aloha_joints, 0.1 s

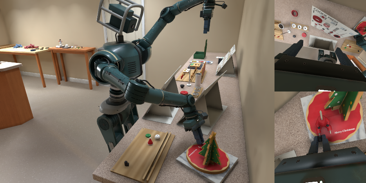R joints 85 35 -110 92 -124 67 92, 557 -198 929, 41 -17 -90, -38 -93 1, 14. L joints 147 22 -137 53 -39 109 -162, 489 260 1408, 0 0 -100, 0 -100 0, 110. Torso joints 489. Base. Camera 617 -1005 1522, -40 83 -39, 90 42 -4
[2.570, 0.380, -2.384, 0.920, -0.686, 1.908, -2.836, 1.00, 1.477, 0.602, -1.913, 1.602, -2.163, 1.162, 1.613, 0.13, 0.489, 0.000, 0.000, 0.000]

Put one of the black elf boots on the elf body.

[2.570, 0.380, -2.384, 0.919, -0.686, 1.908, -2.836, 1.00, 1.475, 0.596, -1.908, 1.576, -2.154, 1.154, 1.593, 0.11, 0.489, 0.000, 0.000, 0.000]
